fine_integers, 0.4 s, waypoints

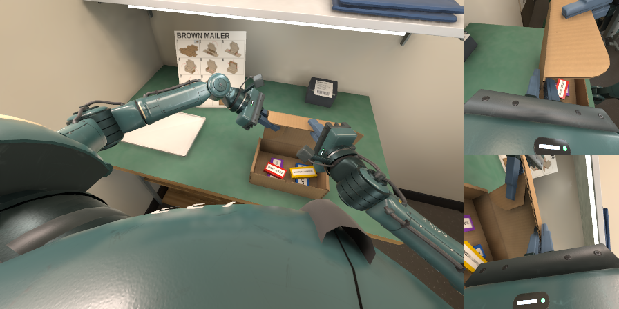R 505 -19 223, 85 49 -19, 21 3 98, 2. L 530 77 163, 20 -83 -52, -98 -13 -18, 9. Base. Head 24 53. Camera 97 30 569, 54 24 -80, 41 -91 0
50545,-1909,22269,10992,17363,14908,202,52955,7724,16313,16967,-16489,11191,936,0,0,0,4210,9322

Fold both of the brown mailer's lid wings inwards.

50566,-1872,22226,11008,17360,14939,54,53119,7357,16314,17130,-16523,11080,436,2,2,-4,4208,9320
